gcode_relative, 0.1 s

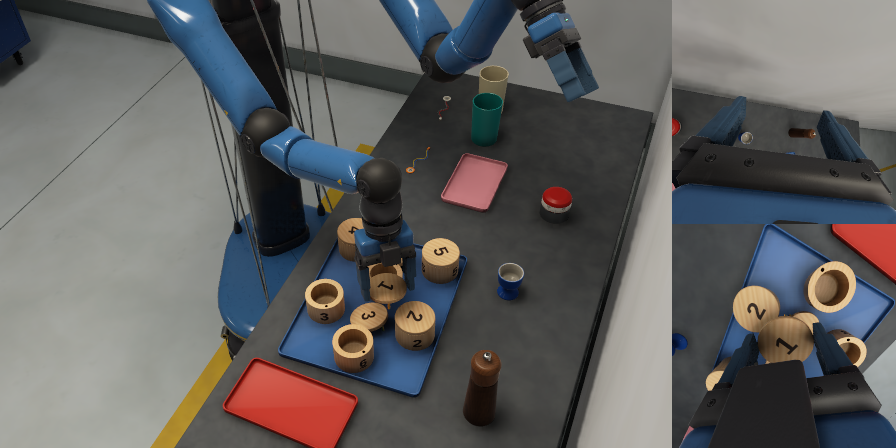R 691 -84 121, 21 -7 -97, -22 -97 2, 74. L 737 255 450, 75 4 -66, 44 -77 45, 94. Camera 1418 -508 1146, -64 29 -71, 47 88 -6

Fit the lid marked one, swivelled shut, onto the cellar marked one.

T1 G91 G1 X-20.2 Y6.8 Z-2.3 A0.4 B1.6 C-0.2 S61.7
